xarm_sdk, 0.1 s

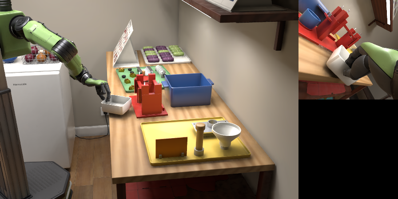R 250 -536 58, -8 -53 -84, 35 -80 48, 0, tips 16 39 124, 24 53 125, 7 53 126, -10 40 61. Base. Camera -766 -1783 763, 67 62 -40, 68 -74 -1
arm.set_servo_cartesian([250.2, -535.8, 58.3, 150.4, 14.6, 15.6])
arm.set_gripper_position(0)
arm.move_thumb(15.8, 38.6, 124.3)
arm.move_index(24.0, 53.3, 125.1)
arm.move_middle(7.2, 52.9, 126.1)
arm.move_ring(-9.8, 40.1, 60.6)
base.move(0.0, 0.0, 0.0)

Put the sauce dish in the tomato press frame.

arm.set_servo_cartesian([261.7, -539.5, 72.4, 148.1, 14.6, 15.5])
arm.move_thumb(17.0, 51.6, 119.6)
arm.move_index(22.6, 48.0, 123.1)
arm.move_middle(6.0, 45.3, 121.7)
arm.move_ring(-9.9, 40.1, 58.5)
